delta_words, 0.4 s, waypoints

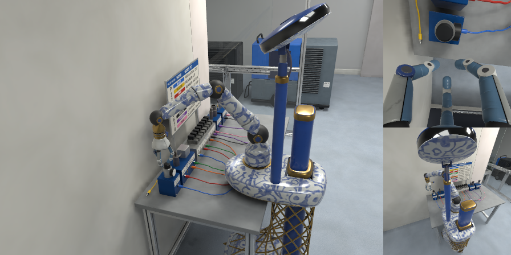R -207 868 1348, 0 100 0, 72 0 -69, 33, tips 0 -24 146, 21 12 147, -21 12 147. Base. Camera 1928, -3 45 89, 100 7 0

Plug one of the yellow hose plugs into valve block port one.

R left 66 down 6 away 26 tipaway 2 ccw 7 tipleft 2 open 1t500500500i500500499m500500500
